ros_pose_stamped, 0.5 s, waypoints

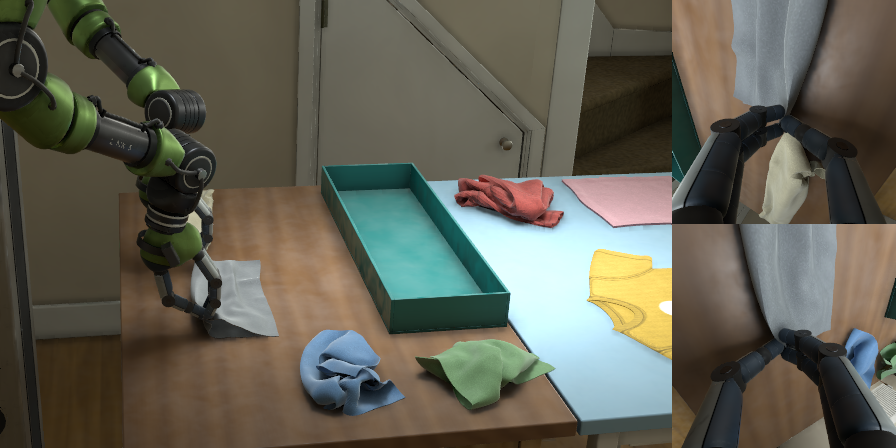R 215 -137 46, 42 0 -91, 91 -1 42, 0, tips 0 -9 145, 12 3 147, -12 3 146. L 216 92 47, 41 0 -91, -91 0 -41, 0, tips 0 5 143, 12 -8 145, -12 -7 145. Base. Camera 127 -1543 788, 18 90 -39, 98 -18 4
right_pose: {position: {x: 0.2145, y: -0.1367, z: 0.0460}, orientation: {x: 0.693, y: 0.689, z: 0.151, w: 0.151}}
right_gripper: {position: 0.0000}
right_thumb: {thumb_x: 0.0000, thumb_y: -0.0089, thumb_z: 0.1453}
right_index: {index_x: 0.0115, index_y: 0.0028, index_z: 0.1472}
right_middle: {middle_x: -0.0115, middle_y: 0.0030, middle_z: 0.1462}
left_pose: {position: {x: 0.2155, y: 0.0916, z: 0.0468}, orientation: {x: -0.690, y: 0.692, z: -0.150, w: 0.150}}
left_gripper: {position: 0.0000}
left_thumb: {thumb_x: 0.0000, thumb_y: 0.0054, thumb_z: 0.1425}
left_index: {index_x: 0.0115, index_y: -0.0076, index_z: 0.1449}
left_middle: {middle_x: -0.0115, middle_y: -0.0067, middle_z: 0.1447}
base: {forward: 0.0000, left: 0.0000, turn_left: 0.000}

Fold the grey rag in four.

right_pose: {position: {x: 0.1810, y: -0.1368, z: 0.0269}, orientation: {x: 0.690, y: 0.691, z: 0.153, w: 0.151}}
right_thumb: {thumb_x: 0.0000, thumb_y: 0.0042, thumb_z: 0.1396}
right_index: {index_x: 0.0115, index_y: -0.0086, index_z: 0.1420}
right_middle: {middle_x: -0.0115, middle_y: -0.0060, middle_z: 0.1419}
left_pose: {position: {x: 0.1807, y: 0.0921, z: 0.0266}, orientation: {x: -0.692, y: 0.689, z: -0.154, w: 0.152}}
left_thumb: {thumb_x: 0.0000, thumb_y: -0.0011, thumb_z: 0.1396}
left_index: {index_x: 0.0115, index_y: -0.0006, index_z: 0.1428}
left_middle: {middle_x: -0.0115, middle_y: -0.0007, middle_z: 0.1426}
base: {forward: 0.0002, left: 0.0000, turn_left: 0.000}
